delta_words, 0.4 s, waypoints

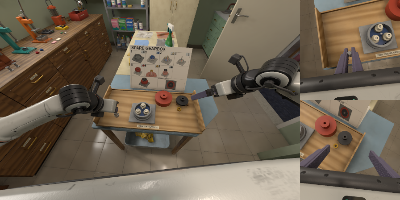R 281 384 333, -15 87 48, 96 0 29, 128. L -187 442 283, 5 90 44, 99 1 -13, 11. Base. Head -5 52. Camera 573, 0 79 61, 100 0 0

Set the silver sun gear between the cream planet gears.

R right 0 L right 87 up 28 away 31 cw 10 close 11
